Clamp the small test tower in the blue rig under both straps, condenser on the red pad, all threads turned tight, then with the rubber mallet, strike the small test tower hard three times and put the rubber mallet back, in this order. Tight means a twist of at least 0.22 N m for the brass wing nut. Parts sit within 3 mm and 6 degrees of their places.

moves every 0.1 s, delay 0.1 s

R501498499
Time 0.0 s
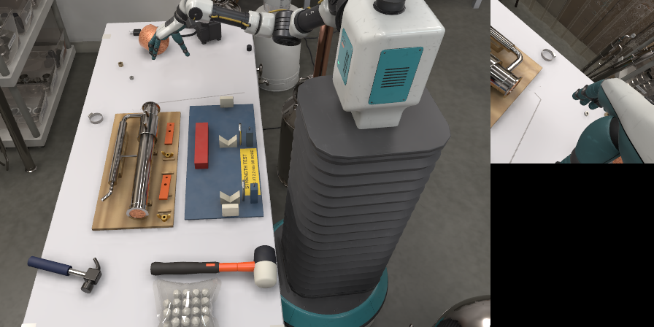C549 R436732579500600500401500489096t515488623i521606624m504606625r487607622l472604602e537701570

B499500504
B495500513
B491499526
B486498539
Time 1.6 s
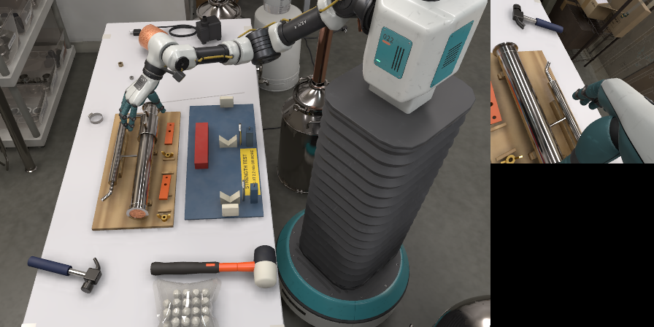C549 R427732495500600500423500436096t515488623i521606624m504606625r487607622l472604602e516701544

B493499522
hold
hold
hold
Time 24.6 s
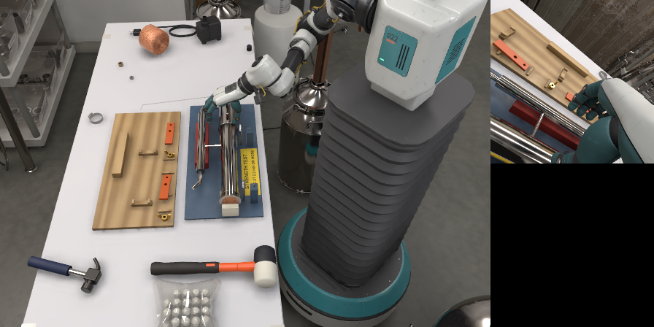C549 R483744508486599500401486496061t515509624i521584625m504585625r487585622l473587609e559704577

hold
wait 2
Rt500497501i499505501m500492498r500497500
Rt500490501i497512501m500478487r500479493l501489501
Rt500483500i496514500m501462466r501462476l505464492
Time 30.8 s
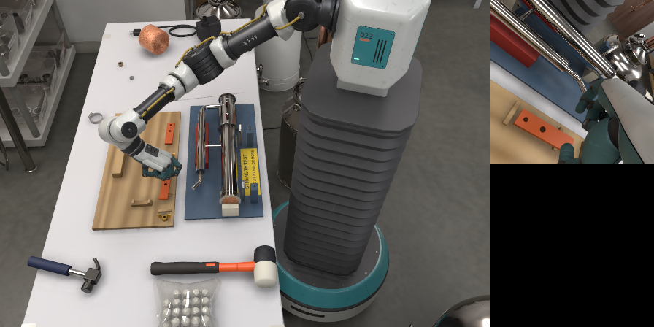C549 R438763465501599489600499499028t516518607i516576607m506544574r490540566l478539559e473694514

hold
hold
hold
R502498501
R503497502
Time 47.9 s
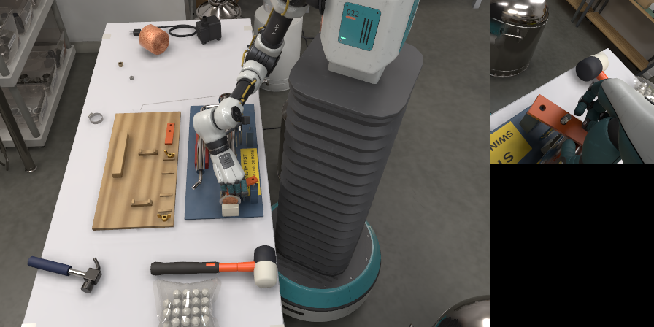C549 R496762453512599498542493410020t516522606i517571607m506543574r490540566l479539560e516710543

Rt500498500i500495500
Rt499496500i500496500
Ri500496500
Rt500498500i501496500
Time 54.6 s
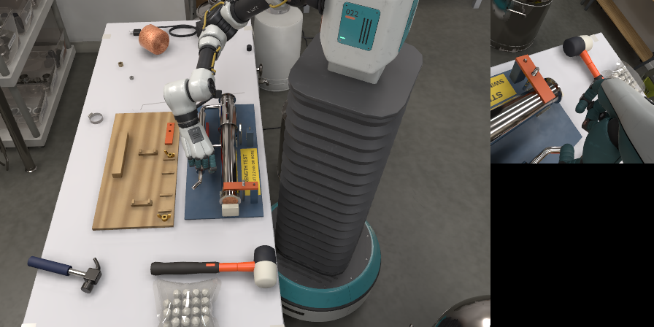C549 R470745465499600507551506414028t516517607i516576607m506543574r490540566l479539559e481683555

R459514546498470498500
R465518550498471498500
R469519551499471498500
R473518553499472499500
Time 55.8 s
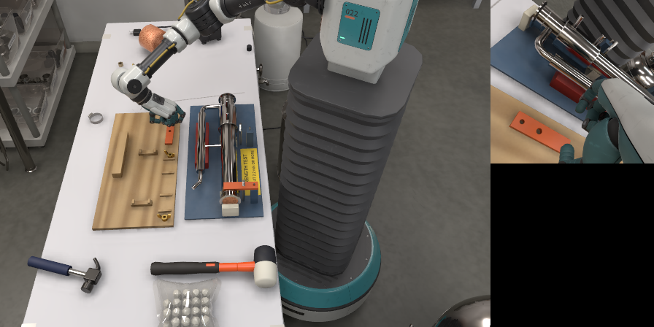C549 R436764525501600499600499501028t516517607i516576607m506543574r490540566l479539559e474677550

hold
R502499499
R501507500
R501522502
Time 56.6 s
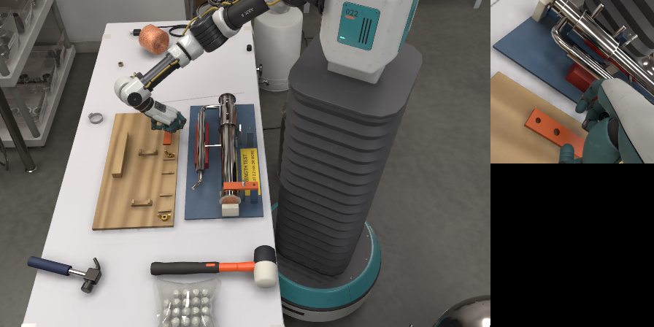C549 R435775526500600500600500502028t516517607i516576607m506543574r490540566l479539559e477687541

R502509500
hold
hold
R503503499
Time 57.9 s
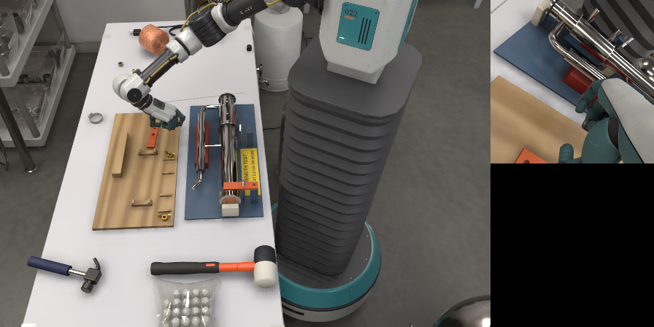C549 R435768526499600501600501502028t516517607i516576607m506543574r490540566l479539559e475682547

R501496499
hold
hold
hold
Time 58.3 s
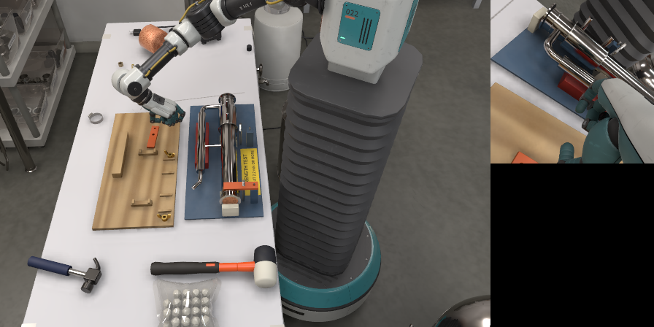C549 R435765526500600501600500502027t517518606i516576607m506543574r490540566l479539559e474679549

hold
R503497500
hold
hold
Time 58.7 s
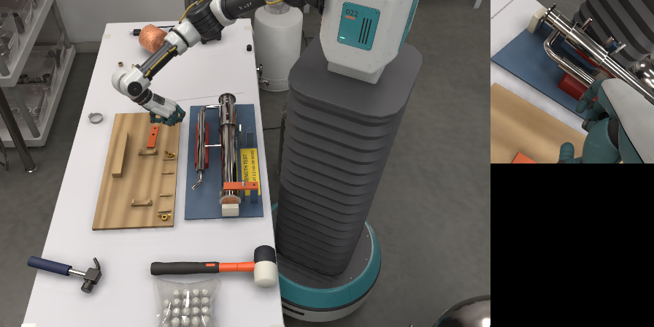C549 R436765526500600501600500502027t517518606i516576607m506543574r490540566l479539559e474679549

hold
R492490497500501500500
R483482494499503500500
R476477491499504500500
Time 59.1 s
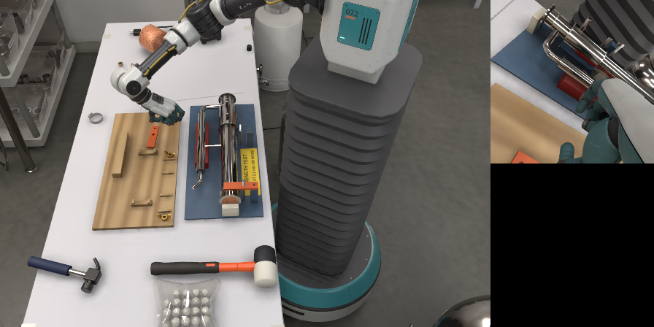C549 R434763526500600501600500501027t517518606i516576607m506543574r490540566l479539559e474678549

R477477491500504500500
R477477491500503500500
R479478492500503500500
R487485495
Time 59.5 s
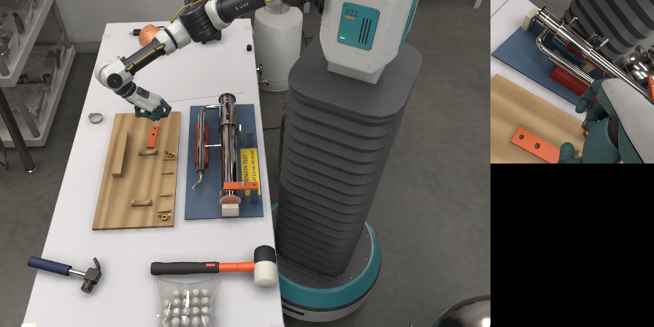C549 R423754522500600500600500495027t517518606i516576607m506543574r490540566l479539559e469677539

hold
hold
hold
hold
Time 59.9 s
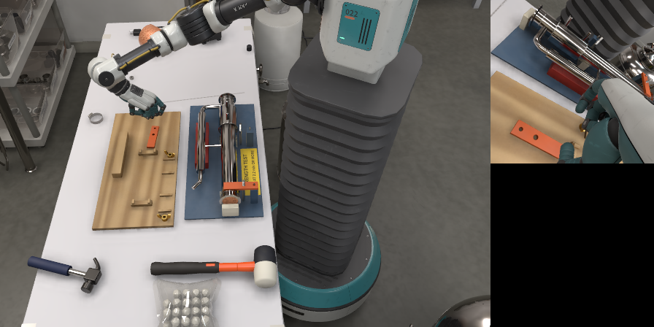C549 R421753522501600500600499495027t517518606i516576607m506543574r490540566l479539559e468677537

R502497499
hold
R503497499
hold
hold
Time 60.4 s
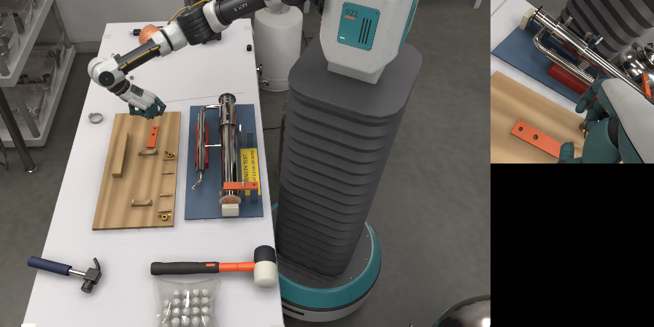C549 R421753522500600500600500495027t517518606i516576607m506543574r490540566l479539559e468677538

hold
R502500500
R502506500e499509496
R502515500e499518497
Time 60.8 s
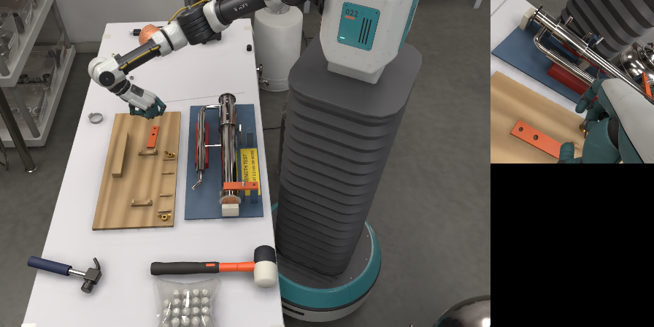C549 R421754522500600500600500495027t517518606i516576607m506543574r490540566l479539559e468678537

R502524500e499526497
R502528500e499529493
R501524500e499526493
R502519499e499522497
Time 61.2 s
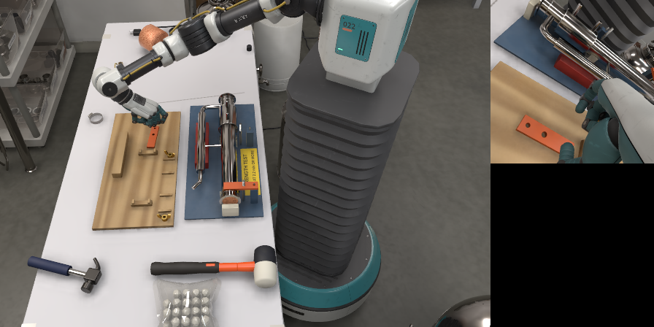C549 R421764522501600500600499495027t517518606i516576607m506543574r490540566l479539559e468686537

R502517500e499521499
R502517500e498520500
R502516500e498520502
R502510499e497514506
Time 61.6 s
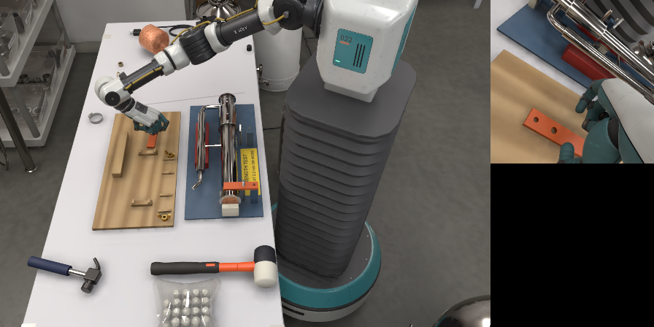C549 R421772522500600500600500495027t517518606i516576607m506543574r490540566l479539559e468694537

R502502499
hold
hold
hold
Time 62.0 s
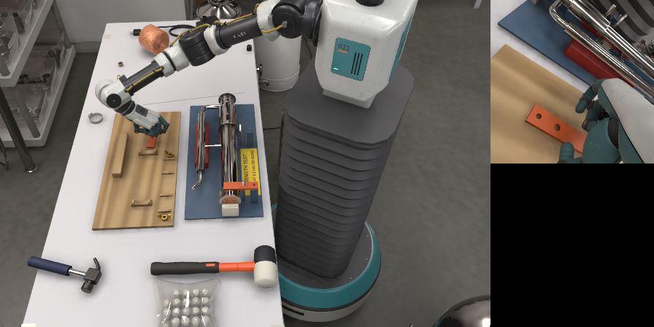C549 R421774522500600500600500495027t517518606i516576607m506543574r490540566l479539559e467697540

hold
R502508500
R502516500
R503518499500499500500
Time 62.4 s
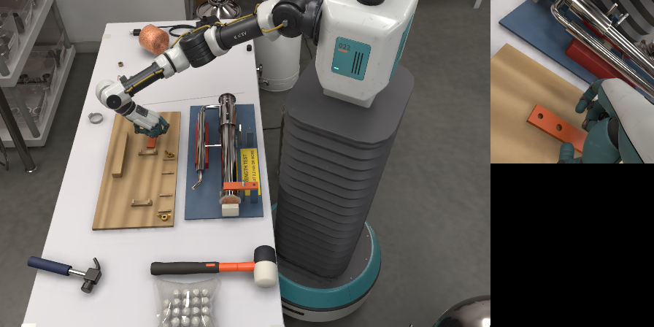C549 R421776522500600500600500495027t517518606i516576607m506543574r490540566l479539559e467698539

R502512499
R503506500
hold
hold
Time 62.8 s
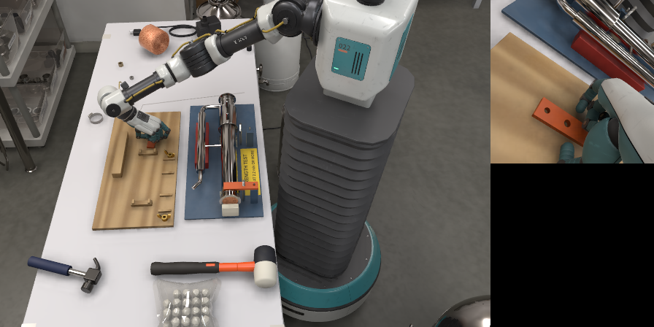C549 R421780522501600500600499496027t517518606i516576607m506543574r490540566l479539559e468702532

Rt500504501i500496501
hold
Rt500504500i500496500
Ri501495501
Rt501502500
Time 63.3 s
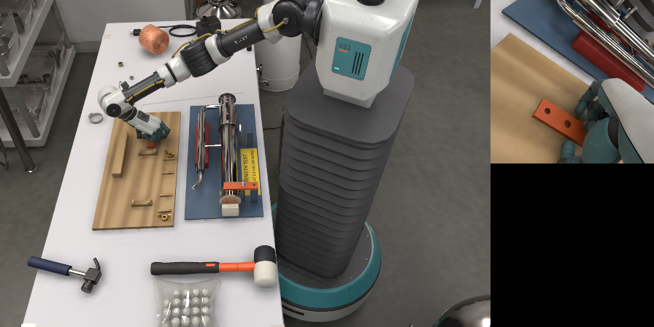C549 R421780522500600500600500496022t516521607i517573607m506543574r490540566l479539559e468702532

Rt500499501i500496501
Rt500496500i500495500
hold
Ri501496500
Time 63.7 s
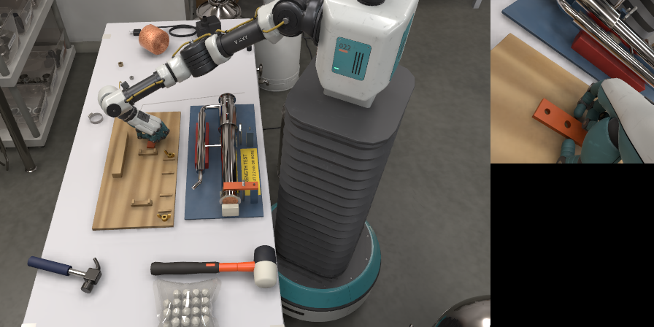C549 R421780522500600500600500496019t516522606i517568607m506543574r490540566l479539559e468702532

Ri500496501
Ri500496501
Ri500496501
Rt500502500i500498499
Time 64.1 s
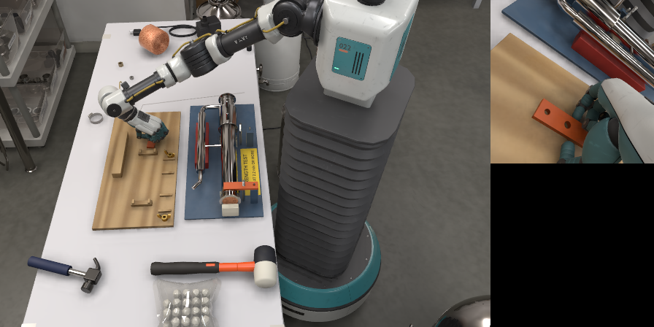C549 R422780522500600500600500496019t516519606i518563607m507543574r490540566l479539559e468702532

Rt500508499i501493497m500500497r500501498l500500498
Rt501515496i502488493r500500497l501500497
Rt502515496i503487494m500500497
R503497499t502515495i503484493m500500497r500500497l501501497
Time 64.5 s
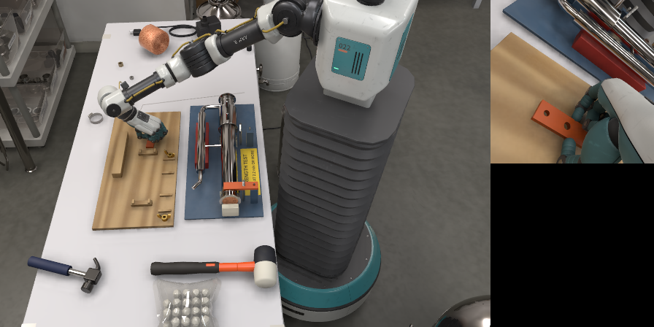C549 R421781522500600500600500496014t516524606i518561607m507543571r490540563l479539557e468702532

R503492500i503484492m500500497r500500497
R503486501t500514494i501483491m500500497l500500498
R502477501i503482489m500500497r500500497l500500498
R502470500
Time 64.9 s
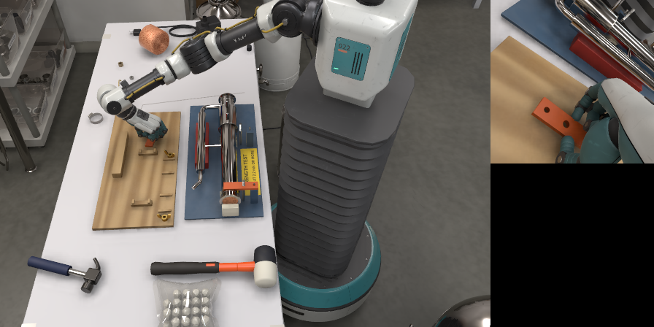C549 R421778522500600500600500496012t518526608i519562609m507543568r491540560l479540554e468701534

R502466500m500500497r500501497l500501498
R503472500
hold
R502494500m500501498r499501499l500501499
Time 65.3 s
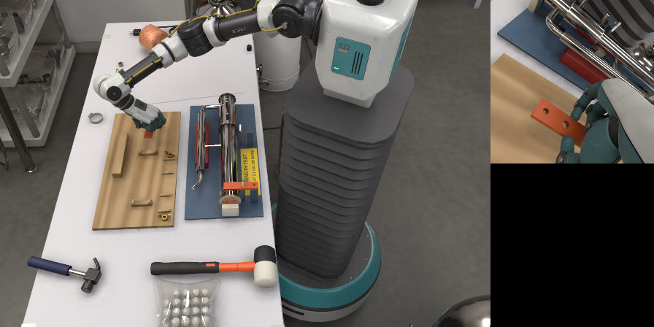C549 R421767522500600500600500496012t518526608i519562609m507543565r491541557l479541552e466691544

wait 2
Rm500501499r500501499
hold
R502495500
R502489499e501494499
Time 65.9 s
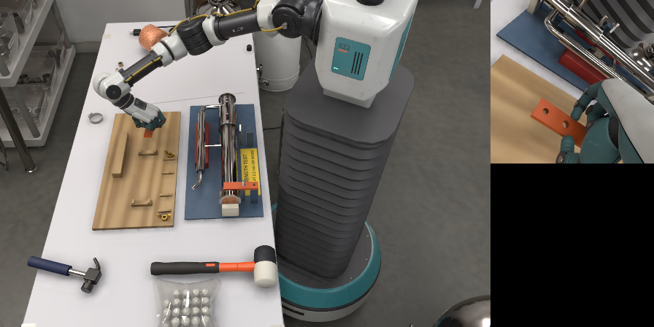C549 R421767522500600500600500496013t518526608i519562609m507545562r490542556l478542551e466690545

R502480499e501486499
R502472499500500501500e501479500
R502470500e501477499
R503473501e501480498
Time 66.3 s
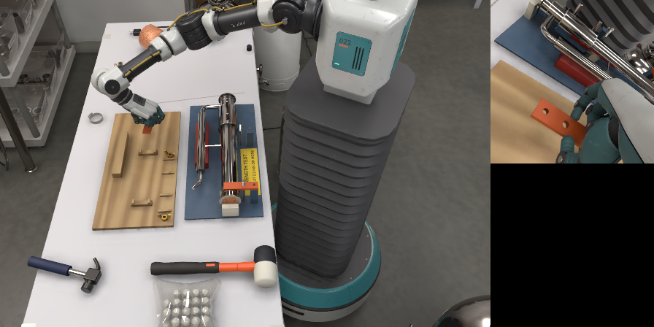C549 R421761522500600500600500496013t518526608i519562609m507545562r490542556l478542551e466685546

R503476501e502483496
R503476500e502483495
R502475500e502482494
R502478500e502485492
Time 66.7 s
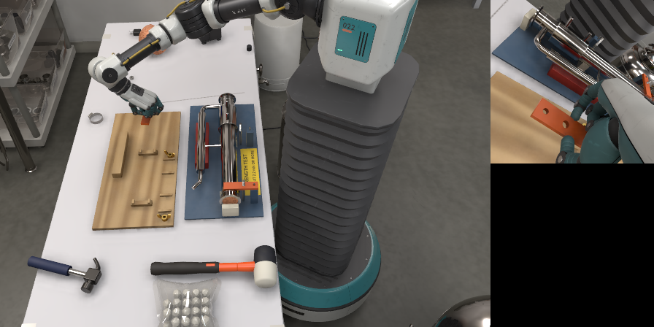C549 R421751522500600500600500495013t518526608i519562609m507545562r490542556l478542551e466676546

R502486500e502493491
hold
hold
hold
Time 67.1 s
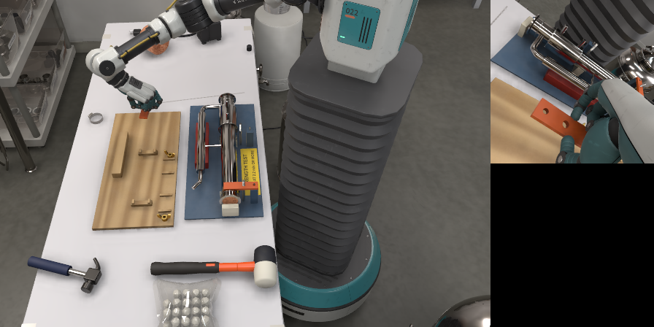C549 R421746522500600500600500496013t518526608i519562609m507545562r490542556l478542551e467671544

hold
hold
hold
B501503494
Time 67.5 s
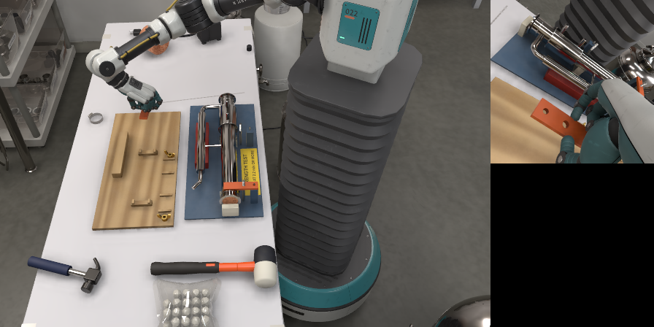C549 R421746522500600500600500495013t518526608i519562609m507545562r490542556l478542551e467671544

B503509482
B505515469
Rt499513492r500501499 B507521458
B509527447
